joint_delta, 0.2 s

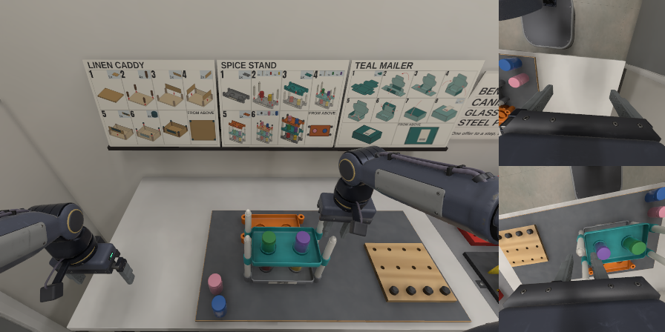R joints -13 10 -5 110 -21 64 23, 387 -215 277, 1 0 -100, 9 100 0, 33. L joints -9 -1 -30 124 -25 52 -7, 298 348 217, 0 0 -100, 0 100 0, 110. Torso joints 585. Base. Head 0 41. Camera 55 0 787, 75 0 -66, 0 -100 0

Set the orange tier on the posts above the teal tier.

R477529502422514560594486 L500500500500500500500500 B500500500 E499500
